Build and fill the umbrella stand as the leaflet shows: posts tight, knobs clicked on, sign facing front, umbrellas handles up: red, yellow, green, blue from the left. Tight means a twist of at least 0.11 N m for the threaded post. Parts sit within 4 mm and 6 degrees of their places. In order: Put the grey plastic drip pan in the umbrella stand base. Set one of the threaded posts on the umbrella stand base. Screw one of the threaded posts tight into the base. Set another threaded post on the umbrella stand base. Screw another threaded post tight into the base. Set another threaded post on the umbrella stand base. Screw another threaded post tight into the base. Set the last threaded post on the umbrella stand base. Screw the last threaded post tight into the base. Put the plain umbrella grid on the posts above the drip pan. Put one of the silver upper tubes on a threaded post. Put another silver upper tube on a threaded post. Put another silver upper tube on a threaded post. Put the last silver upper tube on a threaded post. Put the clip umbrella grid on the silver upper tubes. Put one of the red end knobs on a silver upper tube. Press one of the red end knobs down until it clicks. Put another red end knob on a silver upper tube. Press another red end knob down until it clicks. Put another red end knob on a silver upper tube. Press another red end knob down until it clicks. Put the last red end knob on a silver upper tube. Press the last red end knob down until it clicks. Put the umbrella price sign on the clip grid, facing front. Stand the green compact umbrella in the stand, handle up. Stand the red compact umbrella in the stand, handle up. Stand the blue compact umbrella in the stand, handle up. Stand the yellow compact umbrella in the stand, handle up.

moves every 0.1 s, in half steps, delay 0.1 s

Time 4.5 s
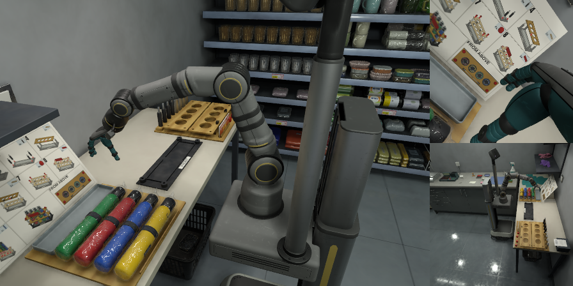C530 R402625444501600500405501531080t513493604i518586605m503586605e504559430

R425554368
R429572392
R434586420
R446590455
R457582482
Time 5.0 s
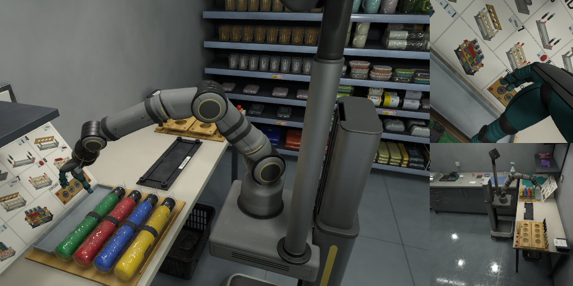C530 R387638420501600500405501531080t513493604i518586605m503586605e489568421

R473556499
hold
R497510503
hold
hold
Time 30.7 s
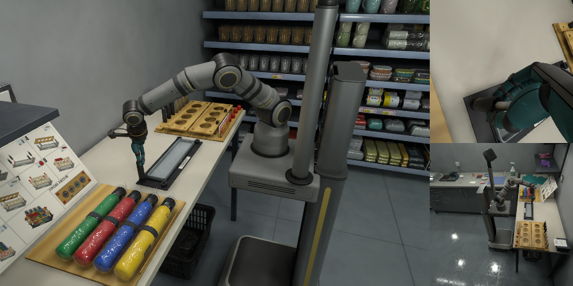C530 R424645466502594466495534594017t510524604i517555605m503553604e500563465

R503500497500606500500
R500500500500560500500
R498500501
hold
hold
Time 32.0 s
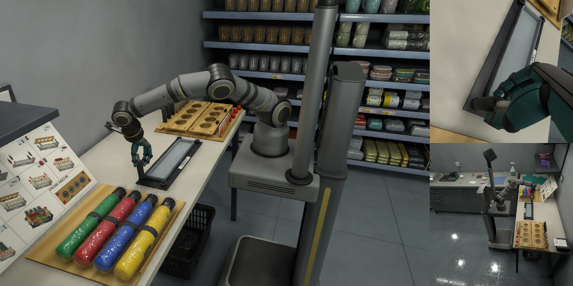C530 R424645466479594473556534576022t512523604i517559606m503555605e496569463

Ri500503500
Rt500497500i500500499m500502500
Ri500499500
R499498502500474500500m500501501
R497498503500428500500
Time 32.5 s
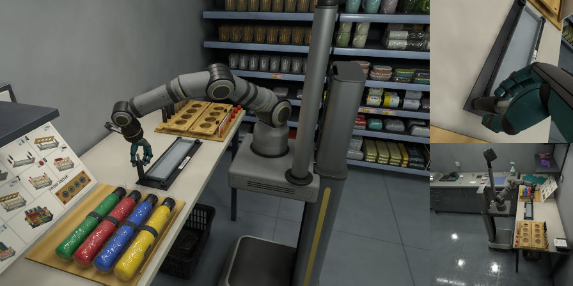C530 R423645466480594473555534576029t513519604i517561605m503560605e496569463

R495498503500386500500
R493498502500360500500
R494498500500350500500
R494498500502346501500
R494498498502344501500
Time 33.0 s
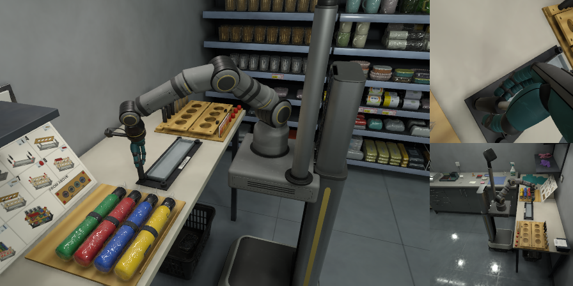C530 R423645466503594466491534593030t513518604i517561606m504561605e499563465

R495498497502344501500
R497498497500346500500
R497498495500346500500
R499498496500346500500
R499498496499346502500
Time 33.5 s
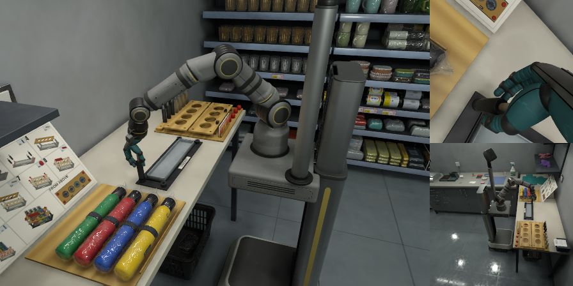C530 R423645465532594487413535536030t513518604i517561606m504561605e501557475

R501498496499346502500
R501498496498346501500
R503496497498346499500
R505498497498346499500
R507498498498344499500
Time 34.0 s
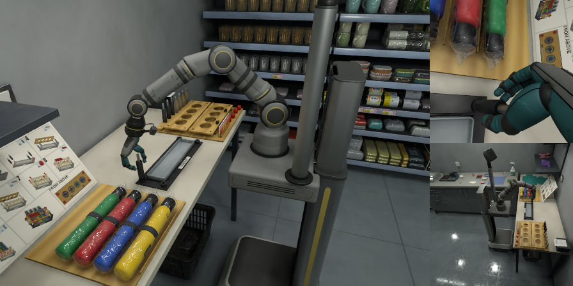C530 R423645465526594523428535440030t513518604i517561606m504561605e497559489

R508498500498344499500
R508498502498344499500
R507498504498346499500
R507500506500346500500
R506500508500346500500
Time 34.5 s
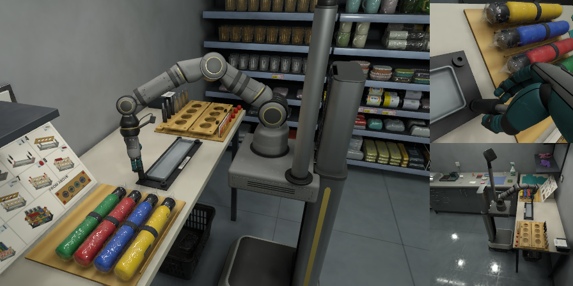C530 R424645465492594533521534408030t513518604i517561606m504561605e490568496

R505500505500372500500t500504500i500494500m500495500
R503498503501418498500
Rt500504500i500494500m500494500
R501498502t500504500m500495500
Rt500504499i500495499m500499499
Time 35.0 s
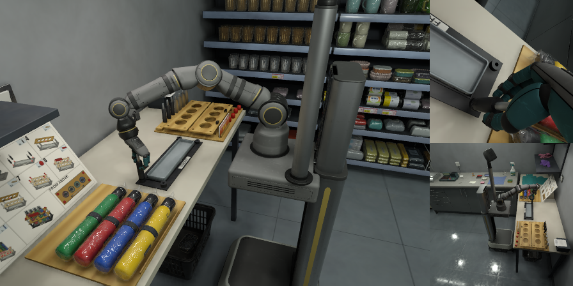C530 R424645465472594519578534448023t513521604i517557606m504557606e486574494

Rt501513496i500490496m500497498
Rt502521493i500484494m500495497
Rt502522492i499484494m500494498
R500498500500526500500t502523492i499483494m500494498
R499498498499572502500
R497498497499616502500
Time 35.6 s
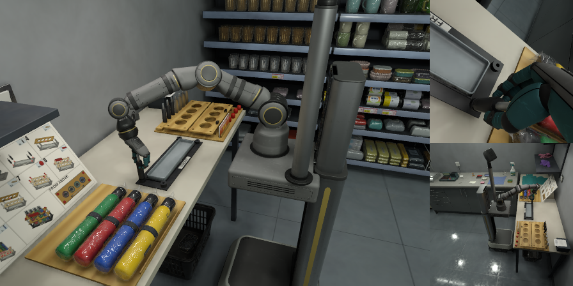C530 R424645465472594519579534448018t513523604i518554605m504553604e486575494

R495498497499640502500
R494498498500650500500
R492498498498654499500
R494498500498654499500
R493498502499654502500
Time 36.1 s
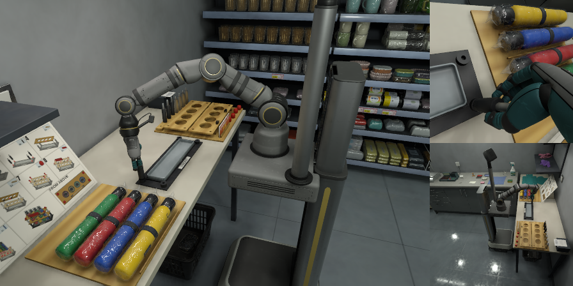C530 R423645465498594534507534406018t511523604i518553605m503553604e490567496

R495498503499654502500
R495498505499656502500t505523492i499485495
R497498505499656502500
R498498506500654500500
R500498506500654500500t507523492m500494498
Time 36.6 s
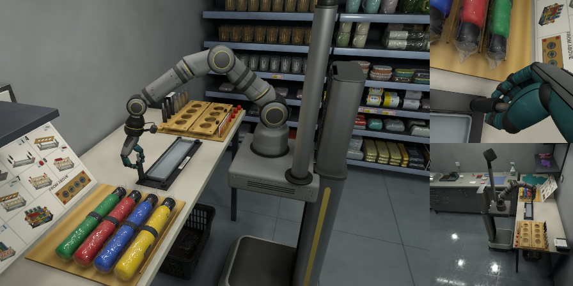C530 R423645466529594518420534451018t511523604i519553605m503553604e498558488

R501500504500654500500
R503500505500654500500
R505500503502654501500
R505500503502654501500
R506500502502656501500
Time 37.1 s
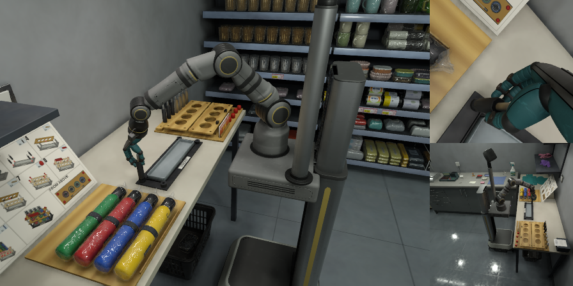C530 R423645466530594482419535548018t511523604i519554605m503553604e501557474

R506500500502656501500
R506500500500654500500
R507500498501654498500
R507500496501654498500
R505500495501628498500t507522492m501493497
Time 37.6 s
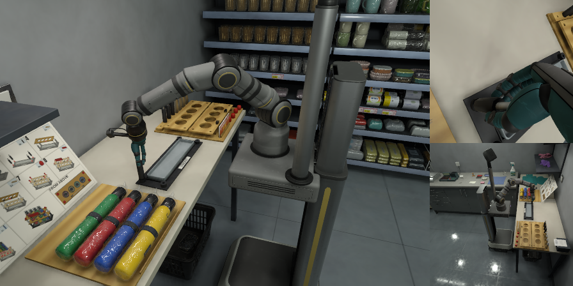C530 R424645467498594466505534594018t511523604i519554605m503553605e499564465

R503500497501582498500
Rt507520493i498484494
hold
hold
hold
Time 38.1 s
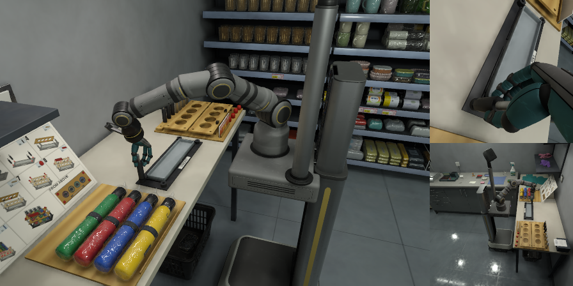C530 R424645466480594473556533576017t513524604i519555606m503553605e495569463

Rt504516495i498487496m501496498
Rt501505499i499496499m500499500
Rt500499500i500501500m500501500
Rt500499500i501501500m500501500
Rt500498500i501501500m500502500
Rt501498500i500502500m500503500
Rt500495500i500505500m500506500
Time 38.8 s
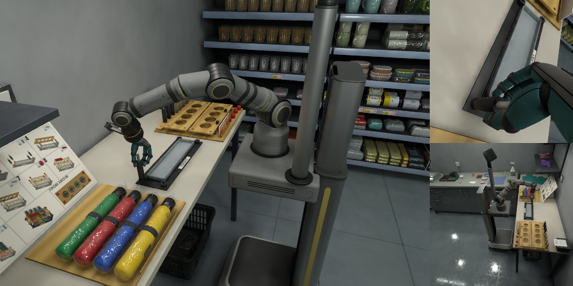C530 R424645466480594473556533576022t513522604i519558606m503555605e495569463

Rt500497500i499504499m500506500
hold
Ri499500499m500501500
R499498502500492500500i500499500
R497498503499452502500
